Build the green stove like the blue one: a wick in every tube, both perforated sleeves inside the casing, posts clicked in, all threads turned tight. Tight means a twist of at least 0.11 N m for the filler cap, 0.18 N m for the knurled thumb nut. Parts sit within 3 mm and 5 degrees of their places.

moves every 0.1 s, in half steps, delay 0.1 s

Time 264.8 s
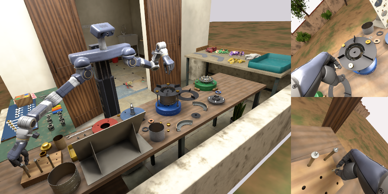C527 R315669411500600500455500411000t515537624i516554626m507543571r490540563l479540557e322621513 L538618590500600500452500588010t515471625i515436625m507457574r490460566l479461560e512622665

hold
Rm500500497r500501498l500501498
R499488502
R499464502
R499444502e490474497
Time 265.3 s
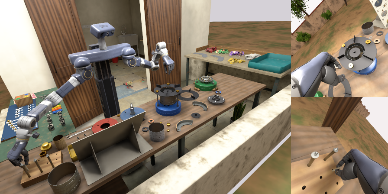C527 R315667411500600501455500411000t515537625i516554626m507543567r490541560l479540554e322620513 L538618590500600500452500588010t515471625i515436625m507457574r490460566l479461560e512622665

R499438502m500501499r500501499l500500499e490470497
R501444502e493472496
R499460502
R499476502
R499490502
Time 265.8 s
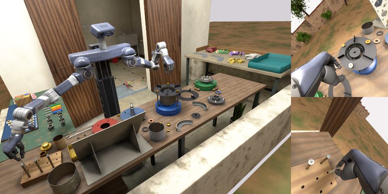C527 R315654411500600500455500411000t515537625i516554626m507544566r490542559l478540553e320614512 L538618590500600500452500588010t515471625i515436625m507457574r490460566l479461560e512622665

hold
hold
B500501500
B499506500
B498513500
